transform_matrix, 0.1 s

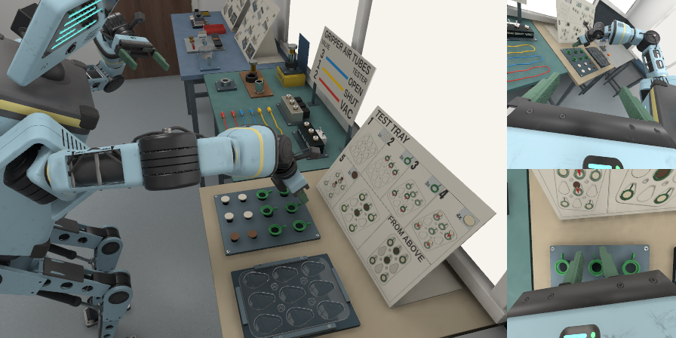R 670 -353 49, 45 -1 -89, -1 -100 0, 30. L 396 112 297, 30 -89 -35, -84 -42 35, 110. Base. Camera 238 -961 735, 33 70 -63, 91 -42 0
right matrix: 0.895 -0.014 0.446 0.670 -0.013 -1.000 -0.006 -0.353 0.447 0.000 -0.895 0.049; gripper: 0.030
left matrix: 0.451 -0.841 0.298 0.396 -0.188 -0.416 -0.890 0.112 0.872 0.345 -0.346 0.297; gripper: 0.110
base: 0.000 0.000 0.000

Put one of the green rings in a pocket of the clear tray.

right matrix: 0.894 -0.040 0.446 0.668 -0.036 -0.999 -0.018 -0.356 0.447 0.000 -0.895 0.034; gripper: 0.017
left matrix: 0.451 -0.841 0.298 0.396 -0.189 -0.416 -0.890 0.112 0.872 0.345 -0.346 0.297
